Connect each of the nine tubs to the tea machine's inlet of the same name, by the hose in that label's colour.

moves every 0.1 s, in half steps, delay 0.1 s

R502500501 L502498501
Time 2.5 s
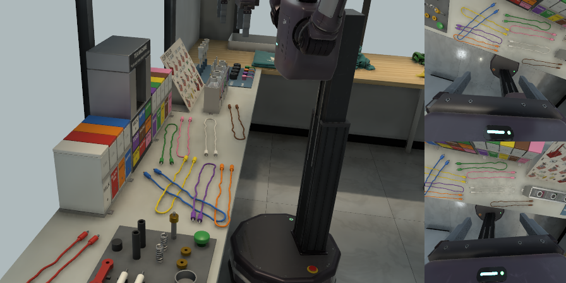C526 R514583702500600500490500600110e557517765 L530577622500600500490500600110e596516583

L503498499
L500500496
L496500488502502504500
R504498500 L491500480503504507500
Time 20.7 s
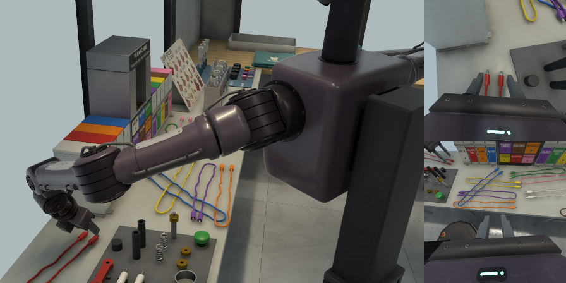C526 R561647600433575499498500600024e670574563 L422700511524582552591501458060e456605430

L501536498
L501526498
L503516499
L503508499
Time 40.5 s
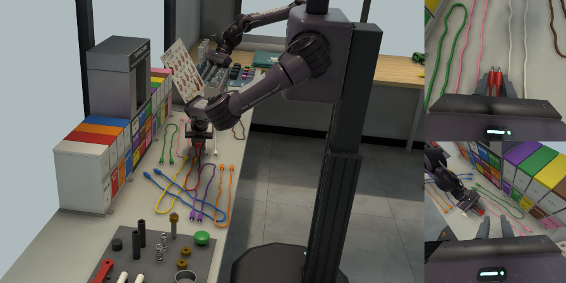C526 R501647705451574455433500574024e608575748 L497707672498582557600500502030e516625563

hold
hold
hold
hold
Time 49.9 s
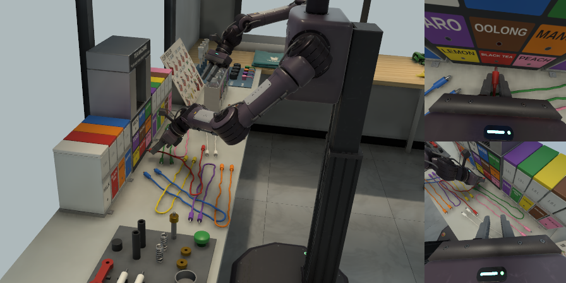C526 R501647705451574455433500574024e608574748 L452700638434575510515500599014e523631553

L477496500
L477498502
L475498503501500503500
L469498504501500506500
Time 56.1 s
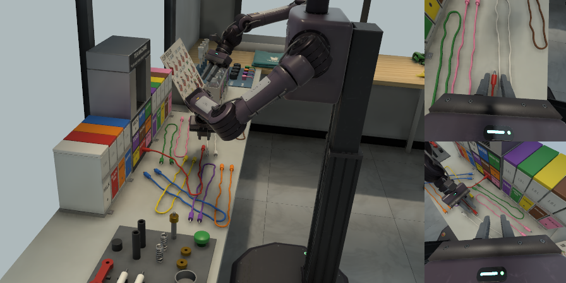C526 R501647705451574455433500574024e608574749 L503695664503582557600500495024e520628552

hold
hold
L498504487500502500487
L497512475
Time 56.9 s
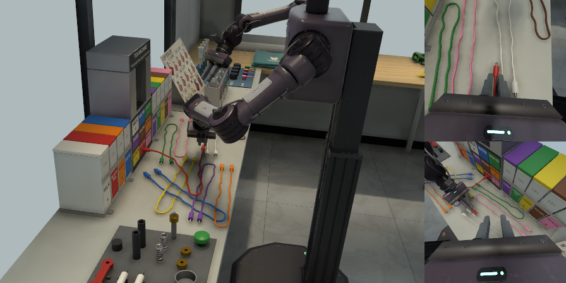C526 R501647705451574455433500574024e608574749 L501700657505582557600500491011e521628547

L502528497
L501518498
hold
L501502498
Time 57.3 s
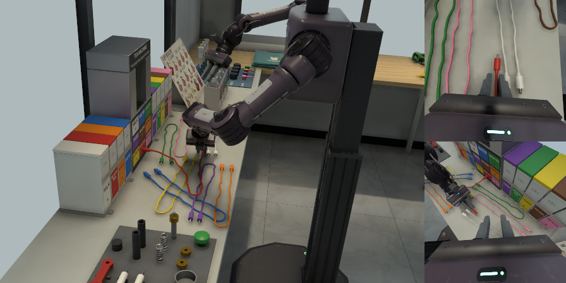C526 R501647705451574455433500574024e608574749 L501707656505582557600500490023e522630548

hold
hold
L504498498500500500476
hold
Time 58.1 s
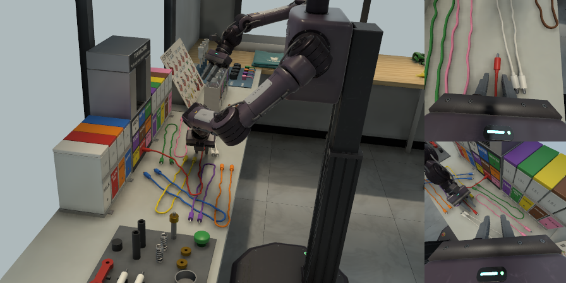C526 R501647705451574455433500574024e608574749 L501707656505582557600500491024e523630548

hold
L504500509
L506500518
L508500526e491500525
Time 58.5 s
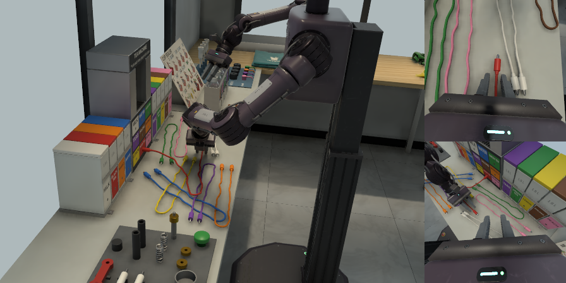C526 R501647705451575455433500574024e608574749 L501707657505582557600500490024e522630549

L507500528
L507500528
L507502523
L506502513
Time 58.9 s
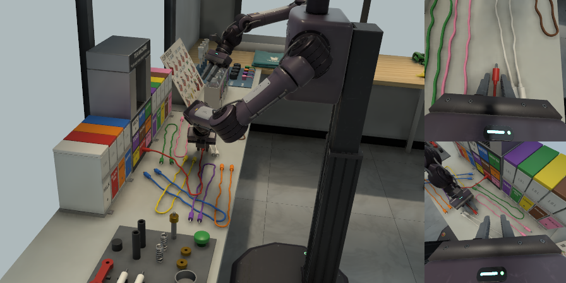C526 R501647705451574455433500574024e608575748 L502707663505582557600500490024e521630554

hold
hold
L502502501502498501476
hold
L500502500500500500500
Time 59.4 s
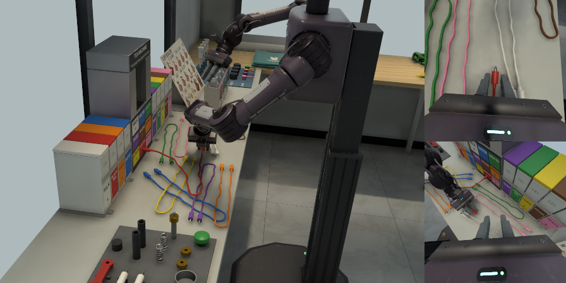C526 R501647705451574455433500574024e608575748 L503707664505582557600500491024e521631555

hold
hold
hold
hold
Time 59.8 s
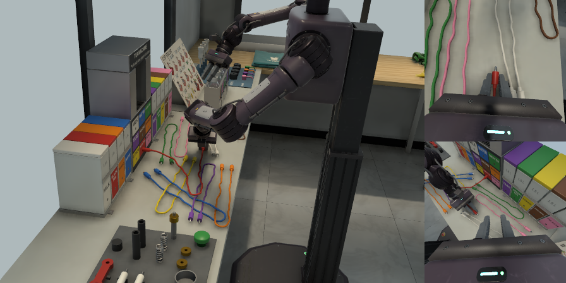C526 R501647705451574455433500574024e608575749 L503707664505582557600500491015e521631555

hold
L501482494
L499458486
L493430470502496501500
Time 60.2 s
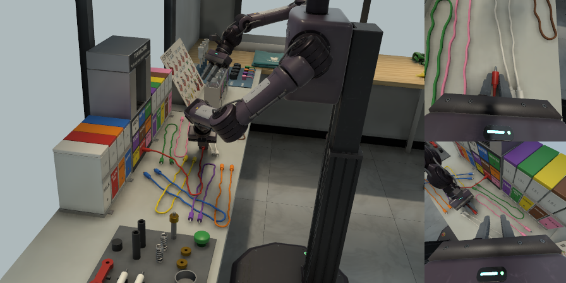C526 R501647705451574455433500574024e608575749 L503705664505582557600500491014e521630554

L488420450500492500500
L476432429500482500500
L465454412500472500500
L459476402500466500500e525478417
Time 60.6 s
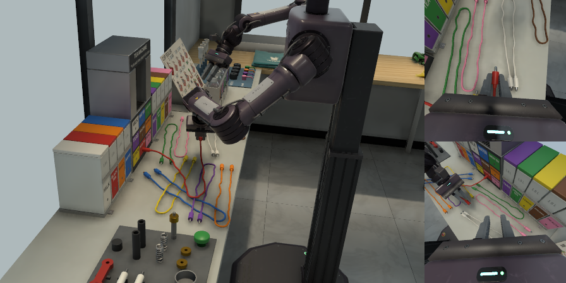C526 R501647705451574455433500574024e608575748 L498690652499582558600501501014e521626542

L458490401500462500500e530478420
L458498401500462500500
L457498403500464500500
L456498400500462500500
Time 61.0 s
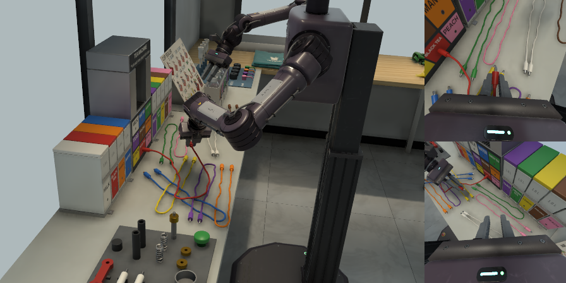C526 R501647705451574455433500574024e608574748 L489688630483582555596500529014e528621524

L456500400500462500500
L458500401500464500500
L458498401500464500500
L459496399500462500500
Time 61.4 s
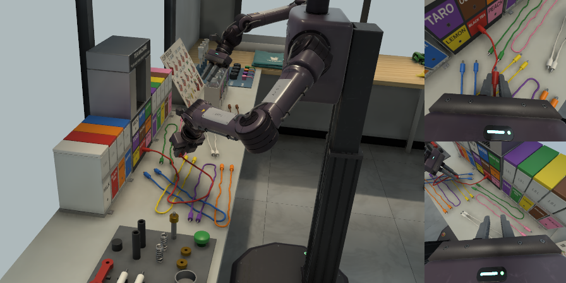C526 R501647705451574455433500574024e608574749 L479688608468582548583500555014e537616511

L459498399499462502500e526468465
L459500399499462502500e523468470
L457498398500462500500
L459498399500464500500
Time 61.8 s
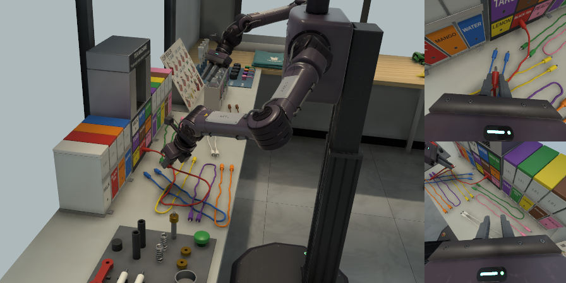C526 R501647705451574455433500574024e608574749 L469688586456582536564500577014e544609503

L458500404500464500500
L456508412500462500500
L450514425499462502500
L443528448499464502500
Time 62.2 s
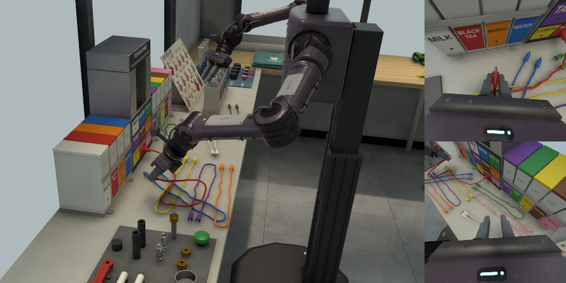C526 R501647705451575455433500574024e608574749 L459689566447582523540500592014e547606499

L438538471500466500500
L448536489500472500500
L465526500500482500500
L485512502500492500500
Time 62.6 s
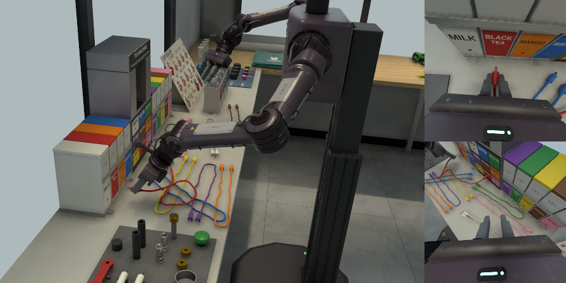C526 R501647705451575455433500574024e608574749 L447696560444582510518500598014e543613505

hold
hold
hold
hold
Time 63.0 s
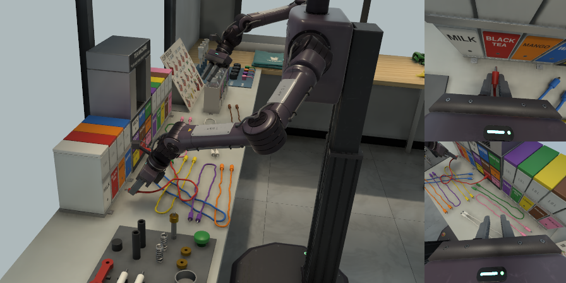C526 R501647705451575455433500574024e608574748 L446697561444582509515500599014e541615507

hold
hold
hold
L485498505e483502513
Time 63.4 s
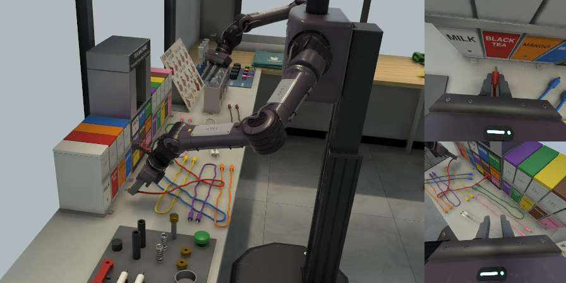C526 R501647705451575455433500574024e608574749 L446697561444582509516500599014e541615507

L471498508498498499500
L470498507
L475498506
L477498502
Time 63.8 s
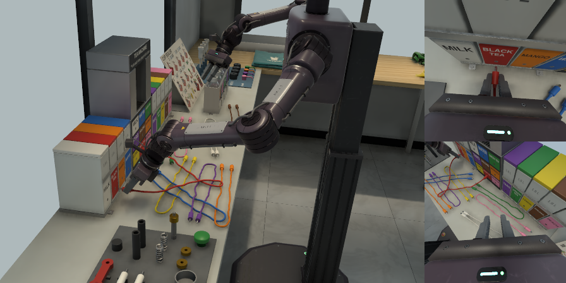C526 R501647705451575455433500574024e608574749 L440697562444583508515501599014e537616511

L478498501
L477498502502502501500
L475496503501502503500
L466496505501500506500
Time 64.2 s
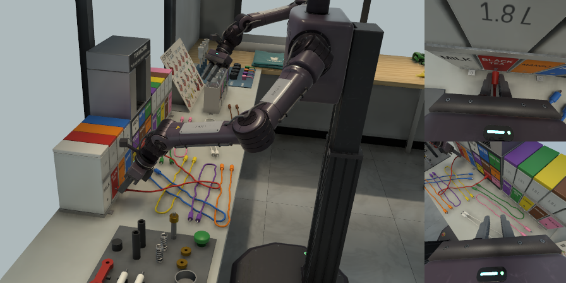C526 R501647705451574455433500574024e608574748 L436697563445583508516500599014e535617513

L464496506502498508500
L462496505
hold
hold
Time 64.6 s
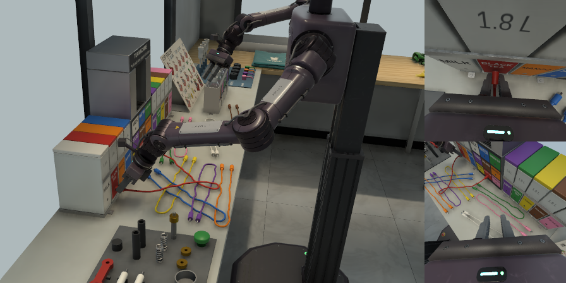C526 R502647705450574455433500574024e607575749 L435697563444582508516501599014e533618516

hold
L490498501502498504500
L503498499502498501500
L504498500
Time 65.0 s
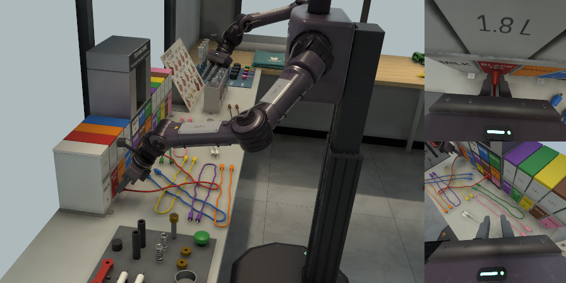C526 R501647705451575455433500574024e607575749 L434697563444582508515501599014e533618515

L504498500
hold
hold
hold
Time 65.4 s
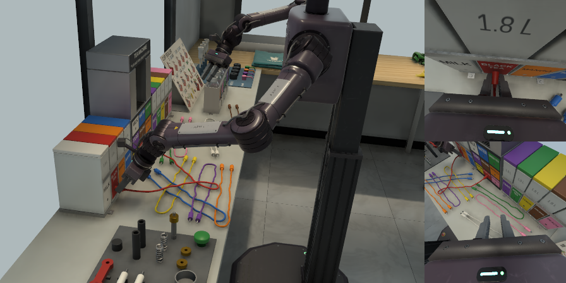C526 R501647705451575455433500574024e608574749 L434697563444582508515501599014e534617514

hold
L504498500500500500510
hold
hold
hold
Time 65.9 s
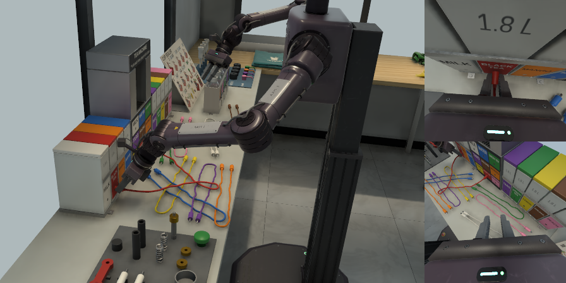C526 R501647705451575455433500574024e608574748 L434697563443582508515501599014e534617514

hold
hold
hold
hold
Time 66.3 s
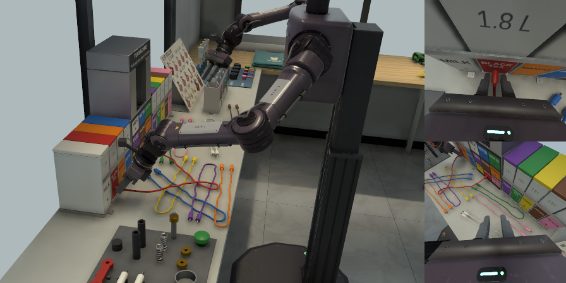C526 R501647705451574455433500574024e608574748 L435697563444582508515501599024e534617514

hold
hold
R499502502500506500500 L513486498
R496508507500514500500 L525470497
R492516514501524498500 L543450491499504502500
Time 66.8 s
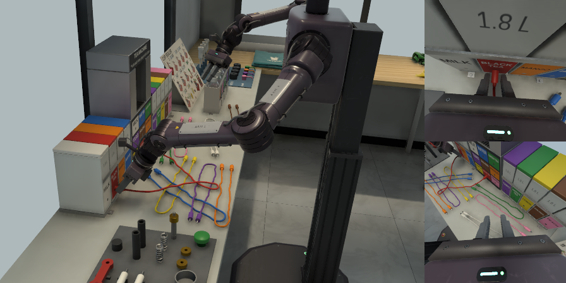C526 R501647705450575456434500575024e608574748 L436696563444582508515501599024e535617513

R488522519501532498500 L558434489499508502500e529456452
R487524520501534498500 L567426490500518500500
R486526522501536498500 L568424493502526501500
R486526522501538498500 L568428493502532504500
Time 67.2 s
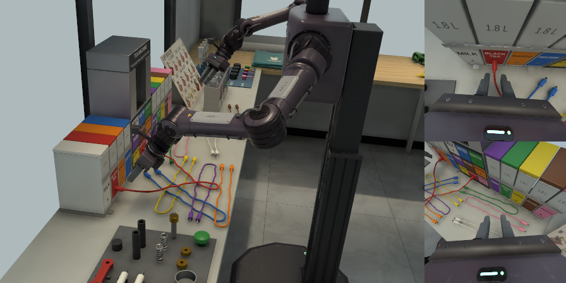C526 R498652709443575468452500588024e607575749 L447683561444582512522501597024e542608503

R485526521502538497500 L564434495503534507500
R486526522502536497500 L561440496504536505500
R487526525501536498500 L557444495504536505500
R487526525501536498500 L551448497504536505500
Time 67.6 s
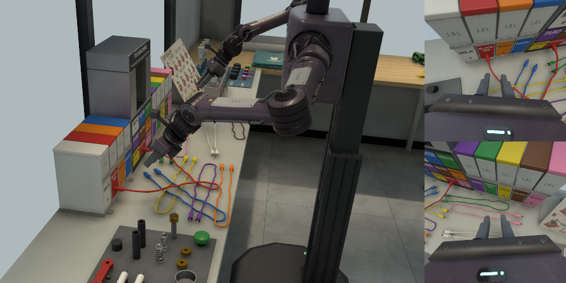C526 R494658714438577486478500598024e603577750 L461669560445579527545501589024e554593493

R488526523501536498500 L549454497504536505500
R488526523501538498500 L546458498504534505500
R488524523501538498500 L543460498505534503500
R489524521499536497500 L542460497503534502500
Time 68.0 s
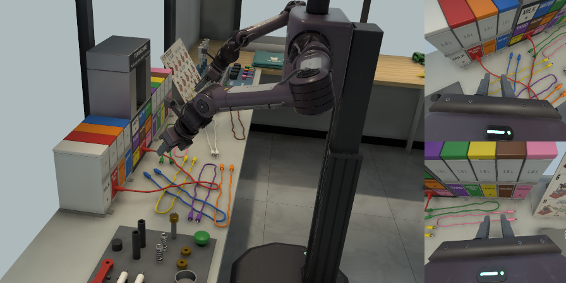C526 R491664720438578504506500600024e598582750 L472658560452576543567501574024e564579490

R488524523499536497500 L539462498503532502500
R491526523499536497500 L532472498503526502500
R491526523499536497500 L522482499502516501500
R491526523499538497500 L512492500502508501500
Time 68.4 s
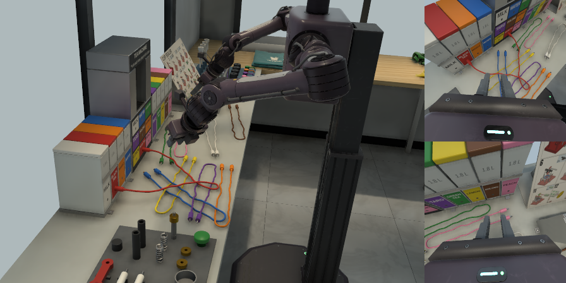C526 R488670725443579520534500594024e590588750 L480651559462574555582501557024e570571490

R491526523501538498500 L504498500
R491526523501536498500
R492524521498536499500e448526485
R492526521498538499500e447528484
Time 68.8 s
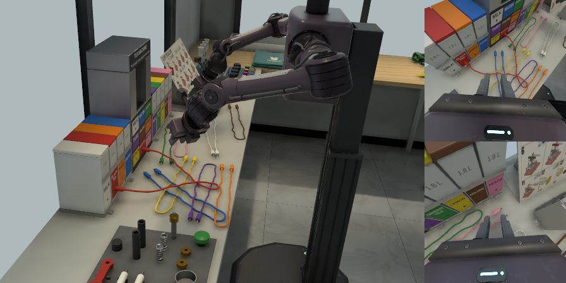C526 R486676730452580535559500581024e580596748 L481650559464574557584501554024e571570490

R490526520498536499500
R488532519497536498500
R485538517498538499500
R479546515500536500500
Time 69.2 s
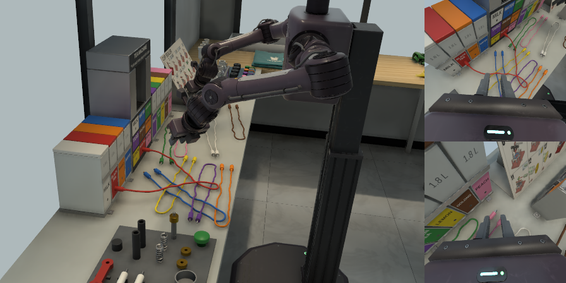C526 R483683734464582545579500562024e569602744 L481650559464574557584501554024e571570490

R475550513500534500500
R479542508500526500500e460544459
R487530502500518500500e478540467
R496516502e490522482
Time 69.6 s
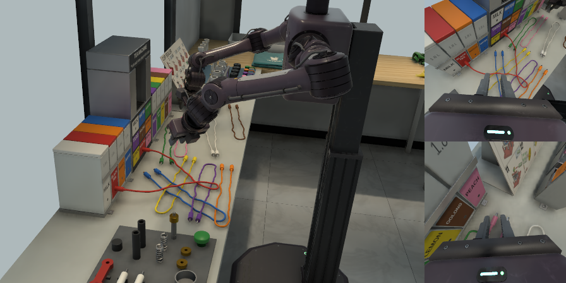C526 R477693737477582553592500540024e558612735 L481650559464574557584501554024e571570490

hold
hold
hold
hold
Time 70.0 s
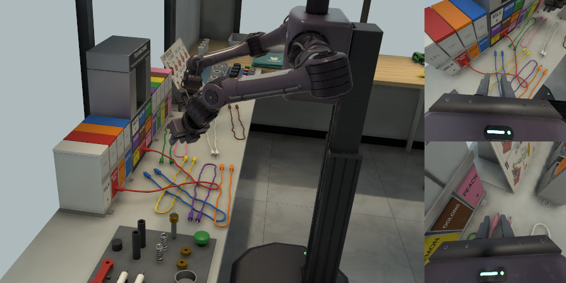C526 R477695737479582554593500537024e558614733 L481650559463574557584501554024e571570490

hold
hold
R499498502 L503498502
hold
hold
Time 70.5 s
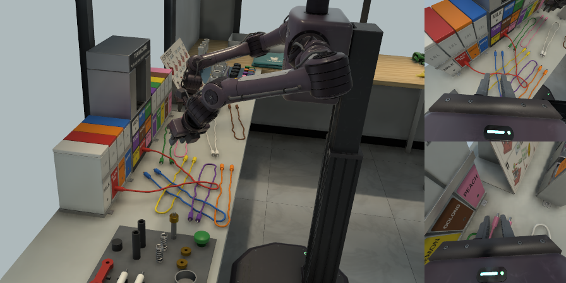C526 R476695737479582553593500537024e557614733 L481650559464574557584501554024e571570490

hold
R502500489500500500512
R499504478e495518485
R500514474e495526481
R501524475e498528480
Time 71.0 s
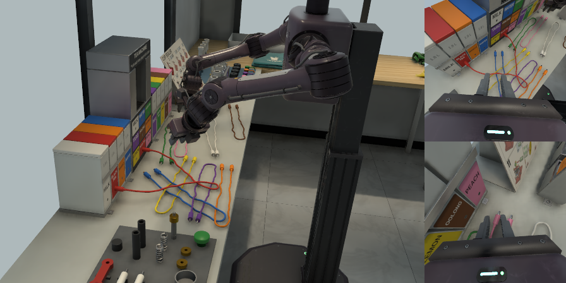C526 R476696735479582553593500537024e557616732 L481650559463574557584501554024e571570490

R501530487500500500500e503526483
R501534498e507522488
R502530513e509514494
R503522518e507506500
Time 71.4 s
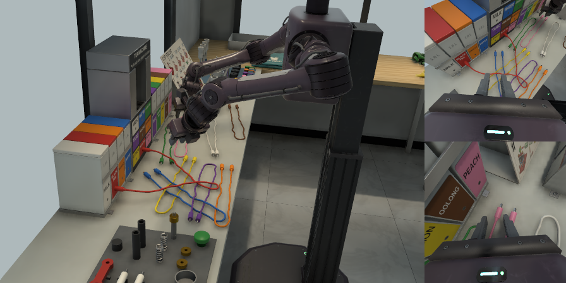C526 R476702732479582554593500537036e558621729 L481650559463574557584501554024e571570490

R504516521
R502512523
R503510518
R503506511
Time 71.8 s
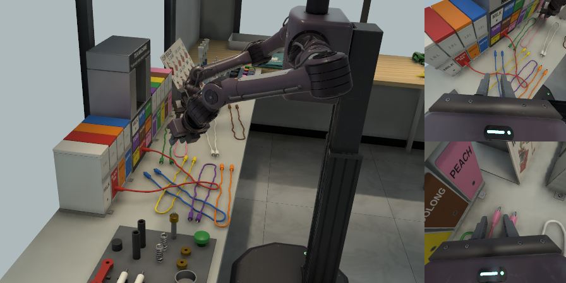C526 R476707736479582553593500537036e560622729 L481650559464574557584501554024e571570490

hold
R502502504
hold
hold
R502502504500500500464
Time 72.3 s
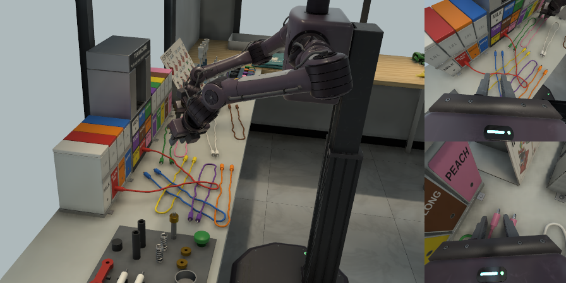C526 R476707737479582553593500537036e560622729 L481650559463574557584501554024e571570490

hold
hold
hold
hold
hold
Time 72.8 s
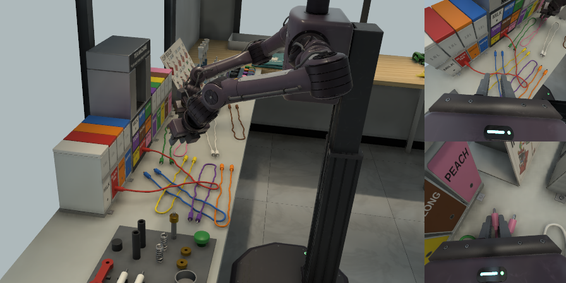C526 R476707737479582553593500537014e560622729 L481650559464574557584501554024e571570490

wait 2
R506486490
R512468477
R517442461e515518495
R524426449500496500500e528538485
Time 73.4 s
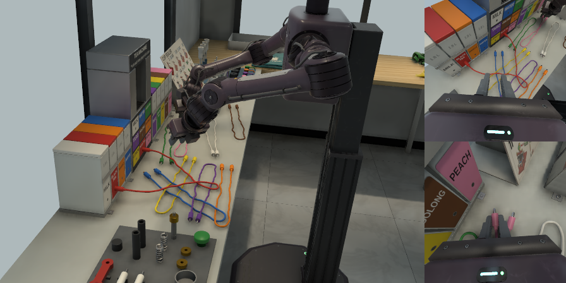C526 R477704735479582553593500537014e561622730 L481650560464574557584500554024e571570490

R526428465500484500500e541530495
R525444490501472498500e549506516
R518466513501466498500e552476541
R511486528500464500500e550450552
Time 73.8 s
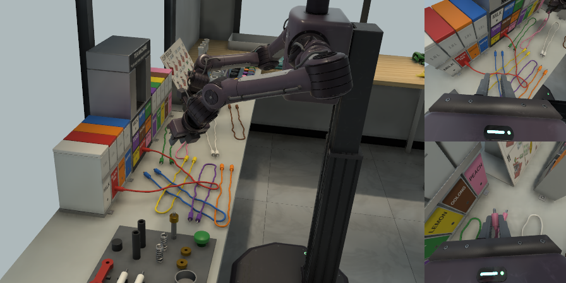C526 R482690728473582550588500548014e570626731 L481650559464574557584500554024e571570490

R508496536500462500500
R508496536499462502500
R510496534499462502500
R511496532500464500500
